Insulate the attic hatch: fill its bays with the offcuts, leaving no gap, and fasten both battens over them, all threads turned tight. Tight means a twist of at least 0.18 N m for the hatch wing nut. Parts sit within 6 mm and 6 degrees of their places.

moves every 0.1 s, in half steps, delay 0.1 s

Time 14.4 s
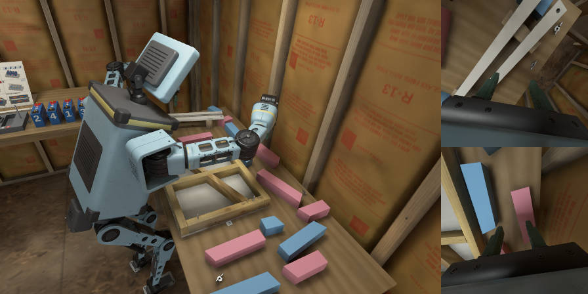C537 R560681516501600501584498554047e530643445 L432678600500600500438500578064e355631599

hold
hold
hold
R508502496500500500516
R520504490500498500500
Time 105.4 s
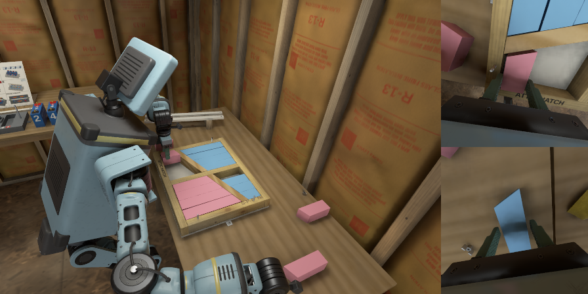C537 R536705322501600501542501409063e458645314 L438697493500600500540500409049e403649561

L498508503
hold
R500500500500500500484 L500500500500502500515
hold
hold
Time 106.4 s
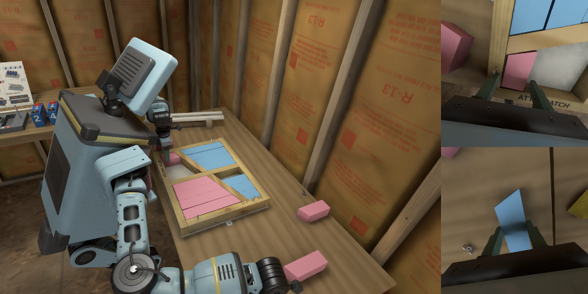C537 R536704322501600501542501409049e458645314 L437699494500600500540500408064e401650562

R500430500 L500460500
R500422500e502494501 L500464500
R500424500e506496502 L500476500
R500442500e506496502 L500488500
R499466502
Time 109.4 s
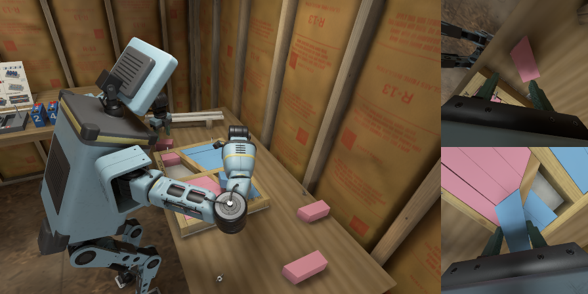C537 R519680441501600500511500599049e512644362 L429691523501600500554500584064e372643574

R486504614500430500500 L491502531500436500500
R490510589501444498500 L490500525500444500500
R493518563501460498500 L494498521500454500500
R497528533501478498500 L497500513500470500500
R498530512502492501500 L498500506500482500500
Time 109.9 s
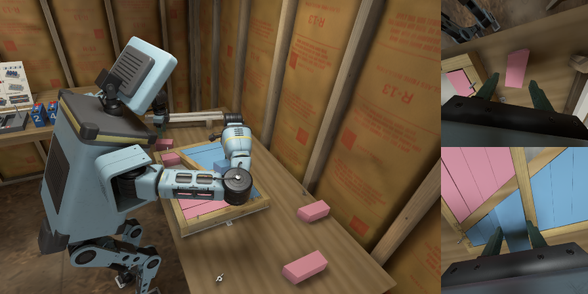C537 R515683466501600500460500591049e518645389 L427691530500600500505500600064e365643575

R499520502 L499500502
R500506500500500500500 L500500500500498500500
hold
hold
R504506498501500498500 L500500500
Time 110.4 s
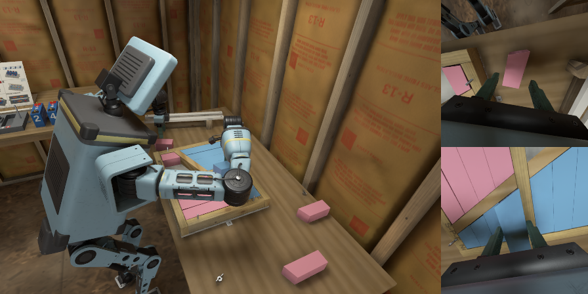C537 R515686467501600500458500591049e518647390 L427691531500600500499500600064e364643575

R505512497500500497500
R504518498
R502518501
R499516502
R500514500500500500497
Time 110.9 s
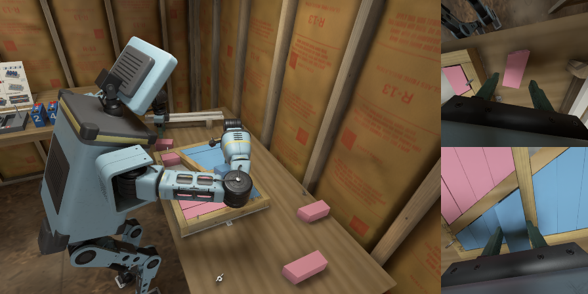C537 R516689467502600500458501591049e518649390 L427691531500600500500500600064e364643575

hold
hold
hold
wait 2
R506492502
R504480501e502484501
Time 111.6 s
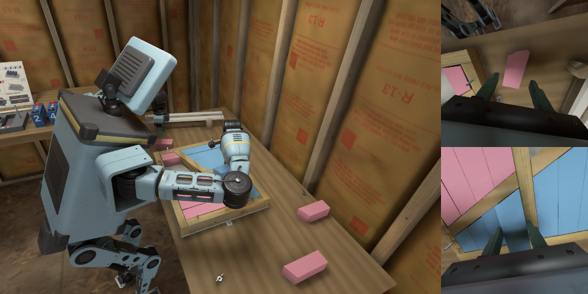C537 R515690466502600500457501590048e518649390 L427691531500600500500500600064e364643575

R502470501 Le500492500
R500470500
R500480500
hold
hold
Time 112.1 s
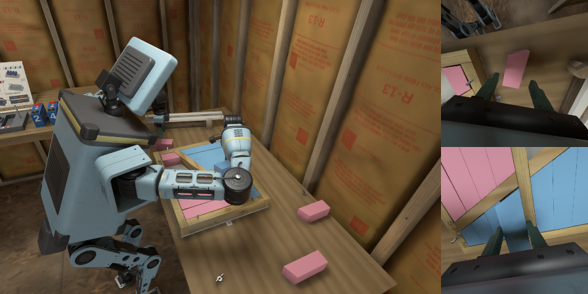C537 R516684466502600500458501591048e518646390 L427691531500600500500500600064e364642575

hold
R497504500499500504500
R494508501497500510500
R497508500
R500504500500500503500
hold
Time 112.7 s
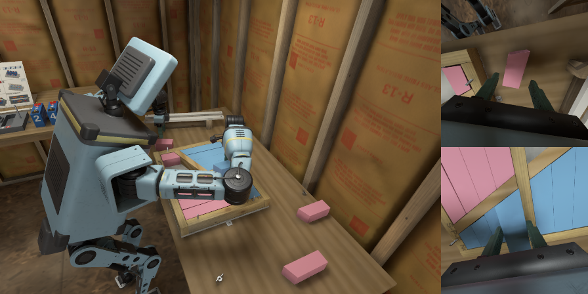C537 R515686467498600499458500591048e518647391 L427691531500600500500500600064e364642575

hold
R500508500
R501516498
R501520498
R500518500
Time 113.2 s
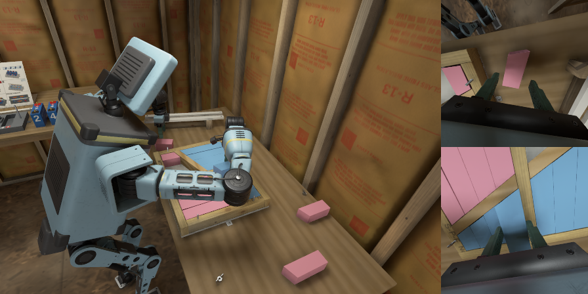C537 R515687466497600499458500591048e518648390 L427691531500600500500500600064e364642575

R500516500
R500512500
R500508500
hold
R500500500
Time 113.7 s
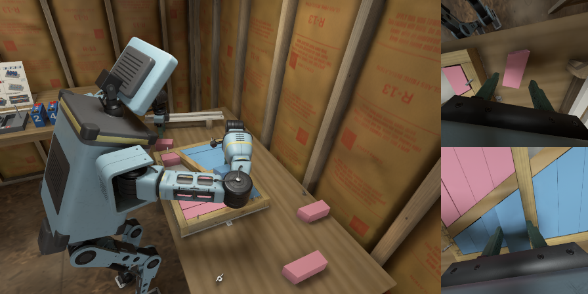C537 R516691466497600499458500591048e518649390 L427691531500600500500500600064e364642575

hold
R500500500 L500502500
R500508500 L500516500
R500518500 L498532499
R500528500 L498548499
R500532500 L500556500
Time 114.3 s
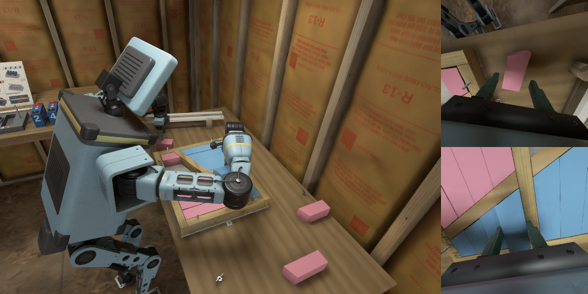C537 R516694467497600499458499591048e518650390 L427695531500600500500500600064e364644575

R500528500 L500546500
R500520500 L500530500
R500510500 L500516500
hold
hold
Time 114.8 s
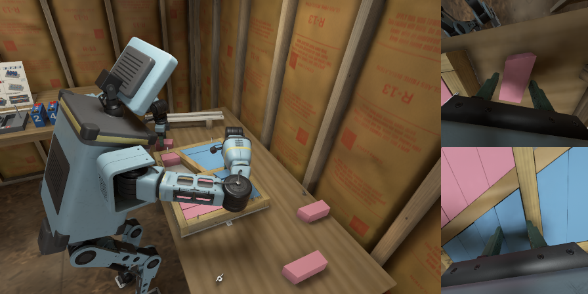C537 R516699467497600500458499591048e517653389 L427704531500600500499500600064e364649575

R500502500499500502515 L500498500500500500483
hold
L500500500
hold
L500498500
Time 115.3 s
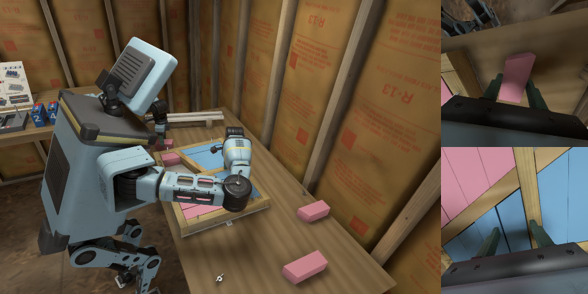C537 R516699466497600499458499591063e517653390 L427704530500600500500500600049e364649575

R499494502 L500490500
R499484502 L500474500
R500466500 L500450500
R500456500e503474502 L500430500e500460500
R500462500 L500420500
